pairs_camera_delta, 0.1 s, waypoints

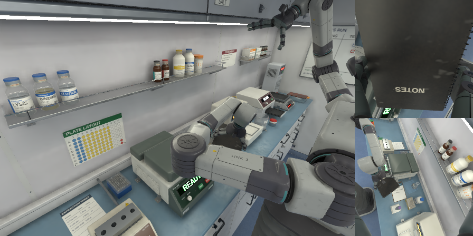R 393 -372 819, -77 61 21, -43 -72 54, 126, tips 0 -101 126, 12 102 129, -12 102 129. L 273 127 928, -8 62 78, 89 39 -22, 126, tips 0 85 139, 12 -84 141, -12 -84 141. Camera 811, 1 -88 -47

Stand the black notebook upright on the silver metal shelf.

R: position x=+0 y=+0 z=+1 rotation rx=+0.1 ry=+0.0 rz=+0.0 thumb thumb_x=+0 thumb_y=-1 thumb_z=-1 index index_x=+0 index_y=+0 index_z=+0 middle middle_x=+0 middle_y=+0 middle_z=+0 | L: position x=-55 y=-73 z=-49 rotation rx=+11.9 ry=-8.4 rz=-4.6 thumb thumb_x=+0 thumb_y=-16 thumb_z=+7 index index_x=+0 index_y=+14 index_z=+6 middle middle_x=+0 middle_y=+14 middle_z=+5
